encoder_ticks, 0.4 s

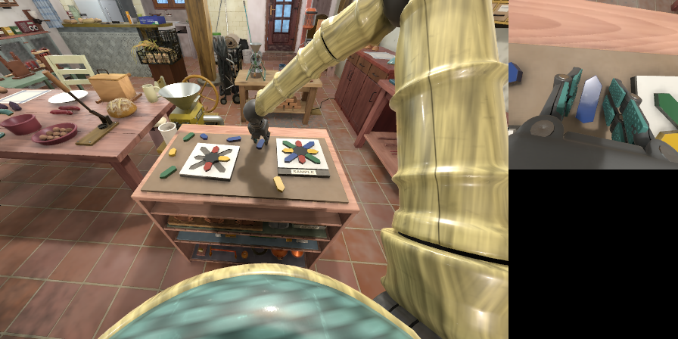R joints 133 14 26 103 94 42 103, 840 -159 48, 44 -23 -87, -46 -89 0, 46. Torso joints 542. Head -9 45. Camera 131 -13 553, 70 -11 -71, -15 -99 0
3564,2204,2348,3224,3113,2531,3219,46,542,1949,2562

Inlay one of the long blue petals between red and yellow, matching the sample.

3564,2205,2348,3223,3113,2531,3218,6,542,1949,2562
